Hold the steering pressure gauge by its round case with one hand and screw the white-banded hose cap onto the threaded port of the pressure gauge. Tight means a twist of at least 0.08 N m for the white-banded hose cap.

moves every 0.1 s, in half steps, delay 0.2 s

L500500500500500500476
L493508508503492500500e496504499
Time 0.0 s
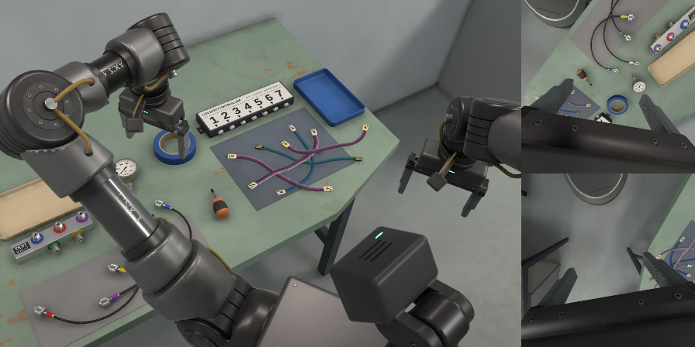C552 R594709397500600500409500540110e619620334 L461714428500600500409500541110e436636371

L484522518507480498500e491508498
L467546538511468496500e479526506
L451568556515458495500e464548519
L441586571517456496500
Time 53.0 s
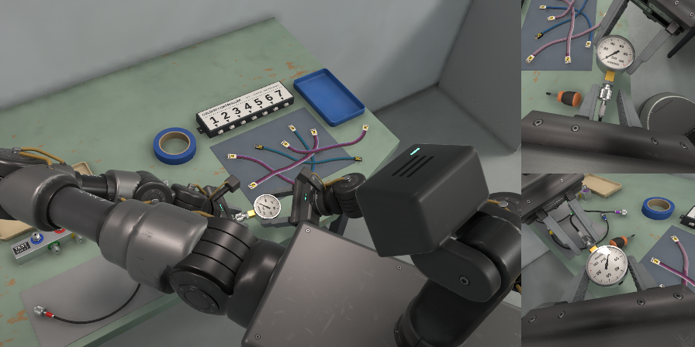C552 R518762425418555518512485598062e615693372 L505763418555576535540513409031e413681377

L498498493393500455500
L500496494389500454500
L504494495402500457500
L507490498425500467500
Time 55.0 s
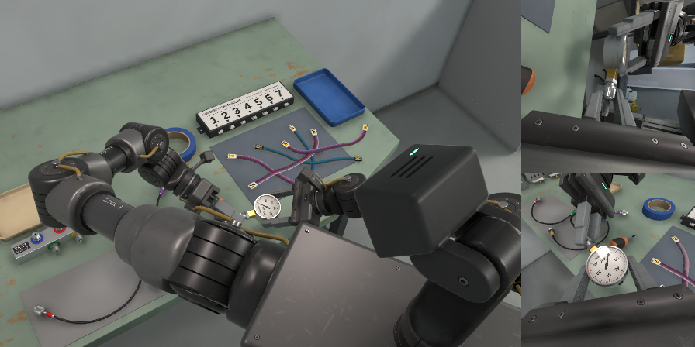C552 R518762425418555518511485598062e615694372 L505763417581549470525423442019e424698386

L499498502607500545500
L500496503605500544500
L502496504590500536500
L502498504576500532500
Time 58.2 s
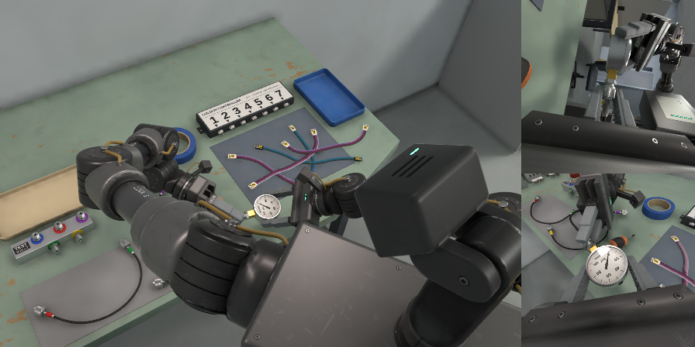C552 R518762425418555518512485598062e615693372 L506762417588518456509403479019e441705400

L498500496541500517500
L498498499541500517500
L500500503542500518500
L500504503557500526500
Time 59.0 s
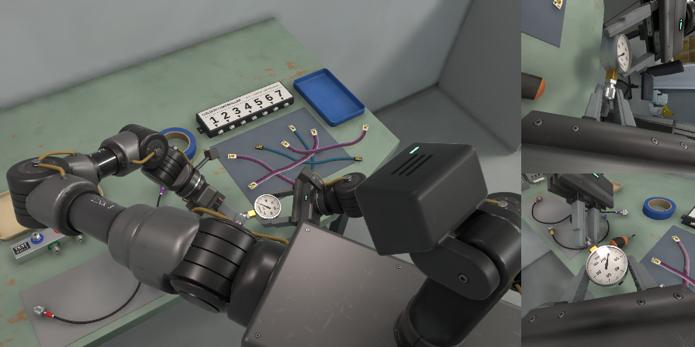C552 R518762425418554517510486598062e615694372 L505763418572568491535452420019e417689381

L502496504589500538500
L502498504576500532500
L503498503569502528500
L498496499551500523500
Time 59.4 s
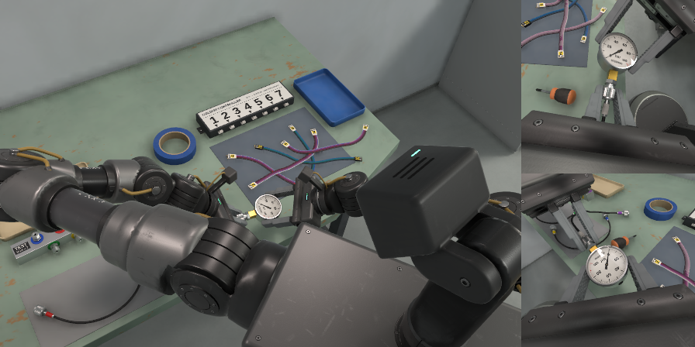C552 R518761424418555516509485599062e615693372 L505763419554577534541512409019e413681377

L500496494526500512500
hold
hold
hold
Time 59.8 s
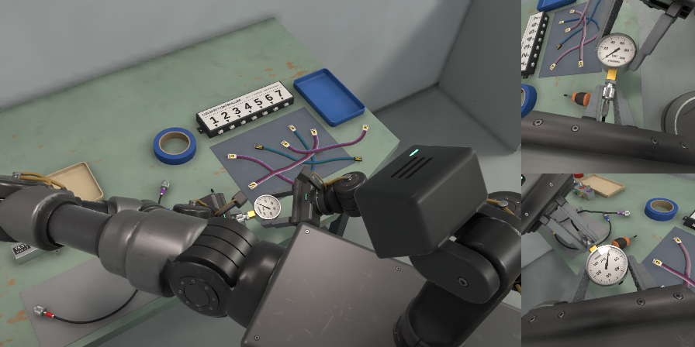C552 R518761424418555516509485598062e615693372 L504763419544571556537542417019e412689371

L504498498501500498512
hold
hold
hold
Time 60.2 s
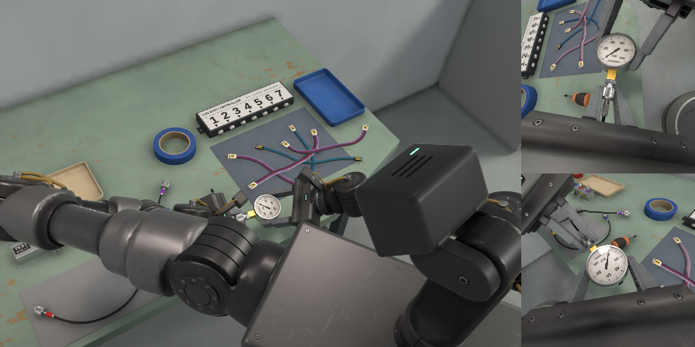C552 R518761424418555516510485598062e615693372 L504763419544571556537543417021e413690371

L501502498
hold
L501500498487500494500
L504500498463500484500
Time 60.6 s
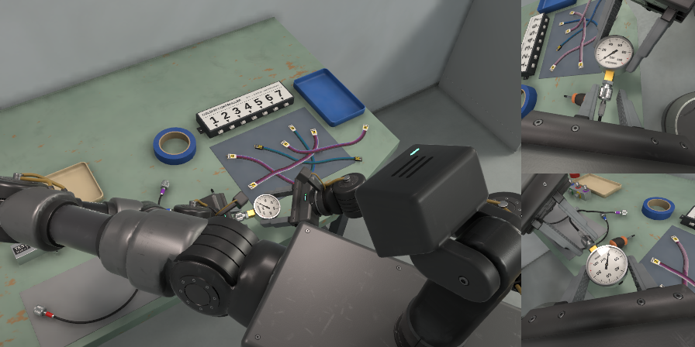C552 R518762425418555518512485598062e615694372 L505763419544570556537543417031e412690371

L501500498445500478500
L497500497434500475500
L497500495421500469500
L498500493407500461500
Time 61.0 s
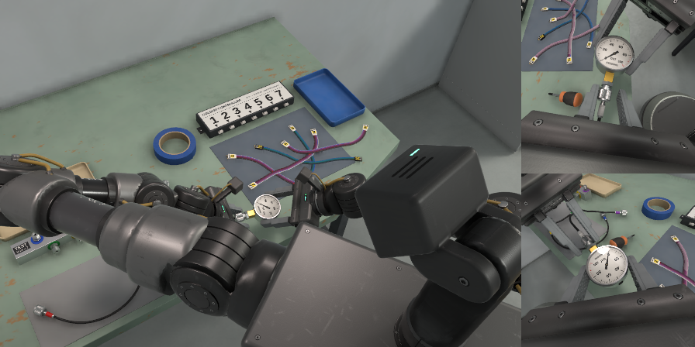C552 R518762425418555518512485598062e615693372 L505763418552577537540517410031e413684376

L498500493395500456500
L500498494389498454500
L502494494396498455500
L507492495418500463500
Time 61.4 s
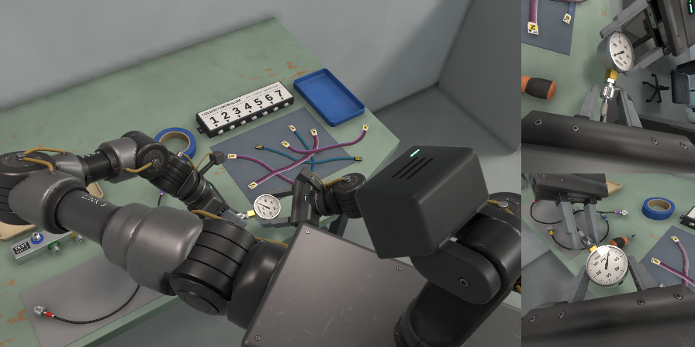C552 R518762425419555518511485598062e615693372 L505763417572569490536451421031e416687380

L505492497439500473500
L504494495450500478500
L502496494452500479500
L504496498458500482469
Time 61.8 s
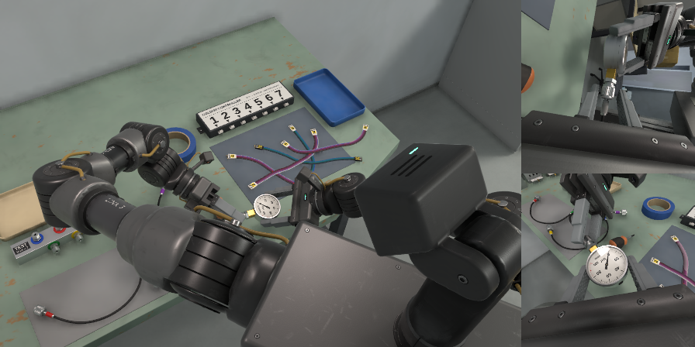C552 R518762425418555518511485598062e615693372 L505762417586534461519409462031e431703391

L503498503475500489500
hold
L500498497
hold
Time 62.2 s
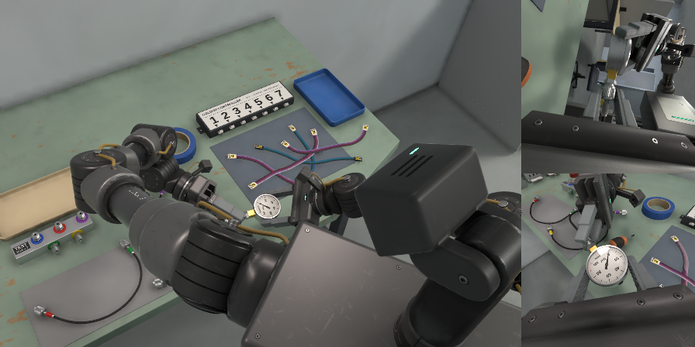C552 R518762425418555518511485598062e615693372 L506762417588518456510402480019e440706399

hold
L501500498504502501500
L501502498521502510500
L500502497538502517500e435484446
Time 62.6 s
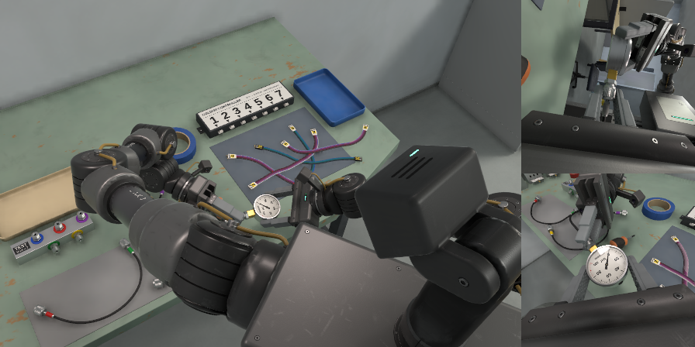C552 R518762425418555518512485598062e615694372 L505761417588519456511403480019e440706399

L498500496548500521500
L498500499548500521500
L500502500556502525500
L499506504578502536500
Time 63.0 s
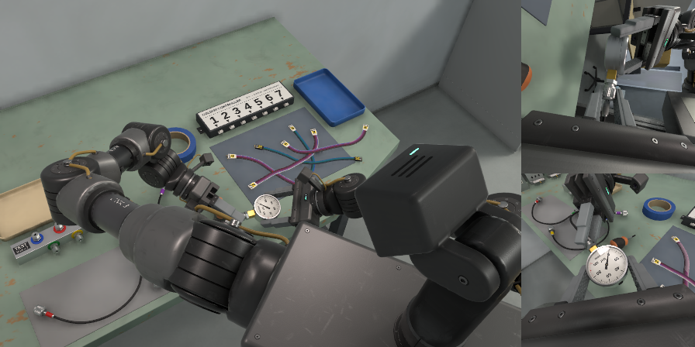C552 R518762424418554517511485598062e615694372 L505762417584541464522415453019e428701388

L499504504599502544500
L499500502610500548500
L499496502608502546500
L500494503593502539500
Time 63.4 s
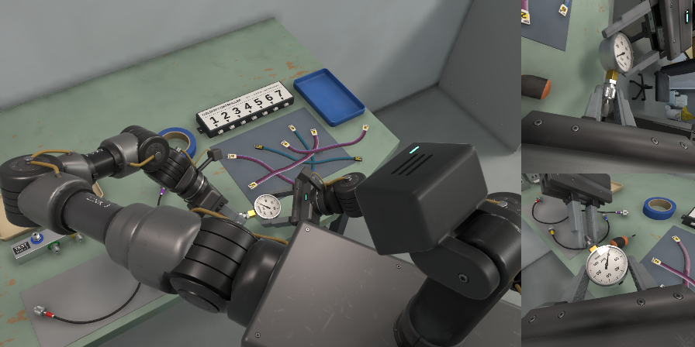C552 R518762425418554517510486598062e615694372 L505763418570571493537455418019e418691381

L500496503576502532500
L503498503566502528500
L503496500560502526512e494562455
L501496496537500516500
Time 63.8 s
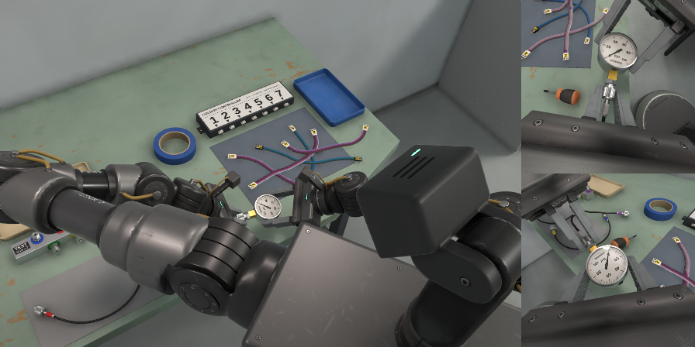C552 R518761425418555516509485598062e615693372 L505763419548576544539526412019e413684375

L501496493516500506500
hold
L503502500495502496500
L504502501474502488500
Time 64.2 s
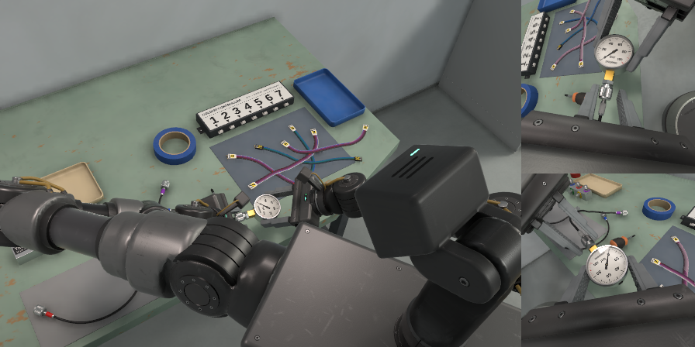C552 R518762425418555518511485598062e615693372 L505762418543571556537543418031e413691370

L503502500450500478500
L500500497436498473500
L498502493426498470500
L498502493411500462500
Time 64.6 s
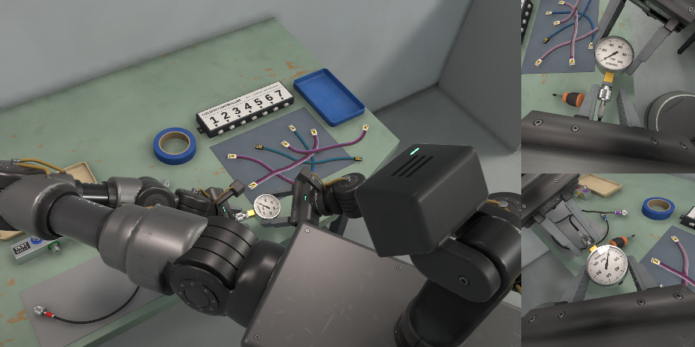C552 R518762425418555518512485598062e615693372 L506763419550576541540521411031e413685375

L498500493399500457500
L500498494392498454500
L502494494390498452500
L505492497409500458500
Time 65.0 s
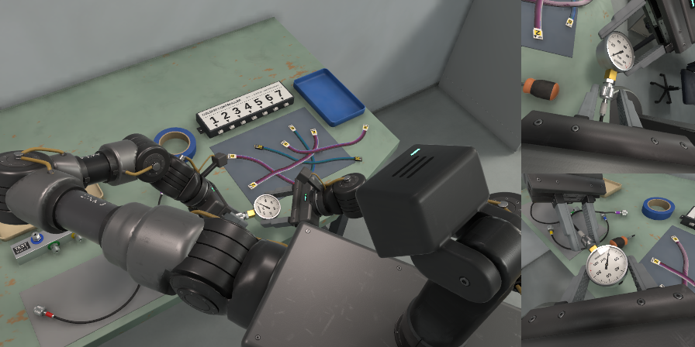C552 R518762425418555518511485598062e615693372 L505763417570572495537458417031e415685379

L508492497431500469500
L505496497449500477500
L505498494452500479500
L503496497455500479469
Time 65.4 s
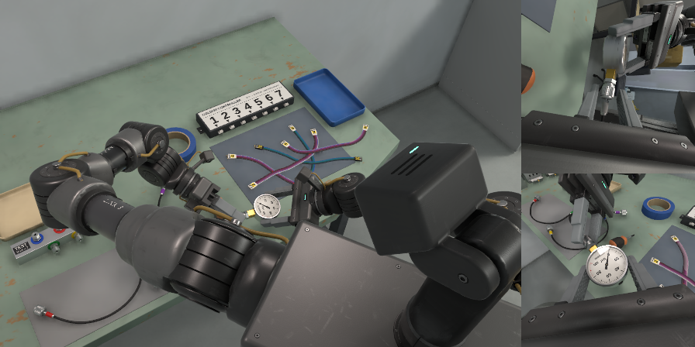C552 R518762425418555518511485598062e615693372 L505762417585536462520411459031e430703390

L502496501468500485500
L502498504
hold
hold
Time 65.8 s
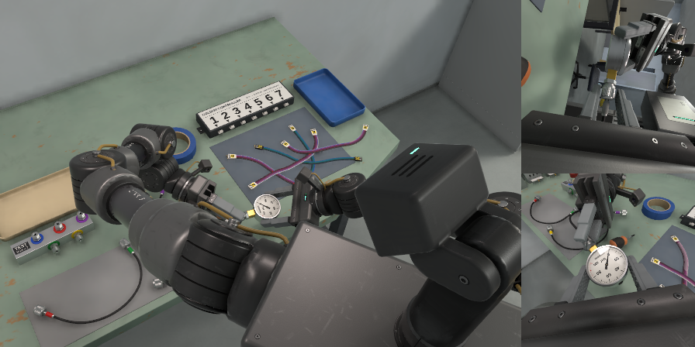C552 R518762425418555518511485598062e615693372 L505761417588518456510403480020e440706398

hold
hold
L503502497513502506500
L501504496532502515500e440490450
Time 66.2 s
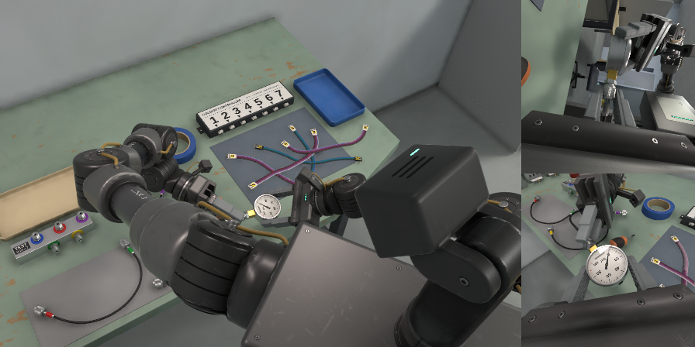C552 R518762425418555518512485598062e615693372 L505761417588518456510403480019e441706400

L500502497545502521500
L500500497550500522500
L500500500554500523500
L500504503572500533500
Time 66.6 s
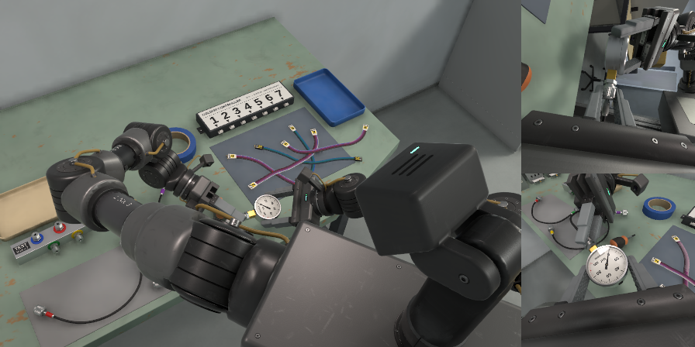C552 R518762425418555517511485598062e615694372 L505762417584539463521413456019e429702390

L499504504594502542500
L497500503605502547500
L499496502607502545500
L500496503593502539500
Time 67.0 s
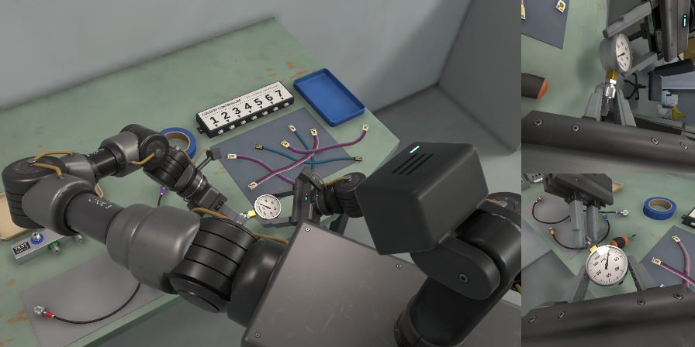C552 R518762425418554516510485598062e615694372 L505763418569572495538459417019e416688380

L500496503579502534500
L500498503550502522500
L501498498525500511500
hold
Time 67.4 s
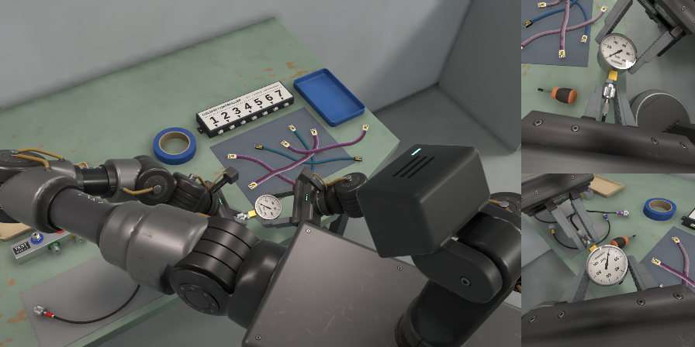C552 R518762424418555517510485598062e615693372 L505763418552578534540512409020e413682377

hold
hold
hold
L504500498516502506500
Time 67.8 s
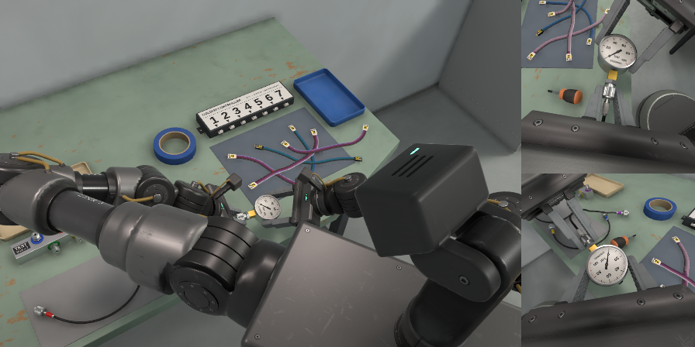C552 R518762424418555517510485598062e615693372 L505762419550578538540519410019e413683376

L503500500532504512500
L503500497535504515500
L501498498531504513500
L501500498519502509500
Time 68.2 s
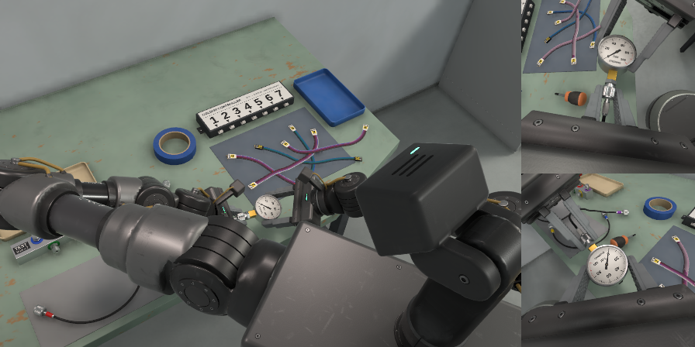C552 R518762425418555517509484598062e615693372 L505762419547575548538532413019e413685375

hold
hold
hold
hold
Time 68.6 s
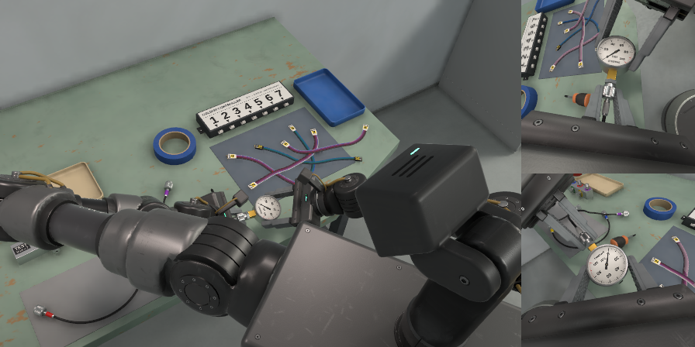C552 R518762425418555517510484598062e615693372 L504762419544571555535542416019e412689371

hold
L503500497503500500512
hold
hold
